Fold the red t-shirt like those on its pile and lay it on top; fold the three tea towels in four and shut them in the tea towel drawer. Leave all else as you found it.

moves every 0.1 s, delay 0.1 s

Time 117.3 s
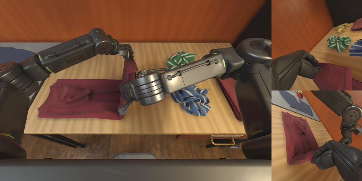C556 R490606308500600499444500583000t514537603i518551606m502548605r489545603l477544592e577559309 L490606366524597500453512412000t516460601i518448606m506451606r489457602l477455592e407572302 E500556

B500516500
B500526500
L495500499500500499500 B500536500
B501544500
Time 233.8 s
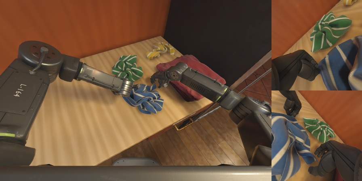C555 R530645362500600500435500576038t513514604i518565605m503565605r489566602l477567592e594593289 L475651350500600501552501414000t511462601i514450604m503453603r489452602l476450592e431560313 E500554

Lt506470479i499522490r500502500
Lm501508497r500502500l501502500
hold
hold
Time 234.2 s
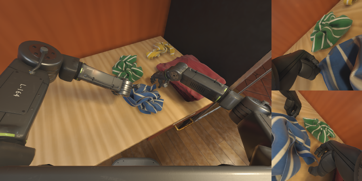C555 R530645362500600500435500576038t513514604i518565605m503565605r489566602l477567592e594593289 L475651350500600501552501415000t514462601i519451604m504455603r489455602l477454592e431560313 E500554

Rt500501500i500499500m500499500r500499500 Lt505469479i498522490
Rt500502500r500495500l500495500
Rt501514497i500492499m500496499 Lt505469478m499508496r500501500l500501500
Rt500503500i500497500m500497500r500498500l500499500 Li499523489
Rt501512498i500493499m500496499r500499500l500499500 Lt506468478m500509496
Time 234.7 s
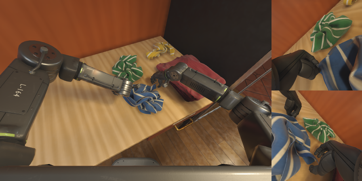C555 R530645362500600500435500576027t513521603i518561605m503562605r489562602l477563592e594593289 L475651350500600501552501414000t513462601i517451605m503455603r489456602l477455592e431560313 E500554

Rt499495501i500501500m500500501l500501500 Li499524489r500501500
Rt499497501i500500501m500500501 Ll500501500
Rt499497501i500501501r500497500l500496500 Lt506468477r500501500
Rt501512497i499493499m500497499 Lt506467477i498525488m502509496r500501500l500502500
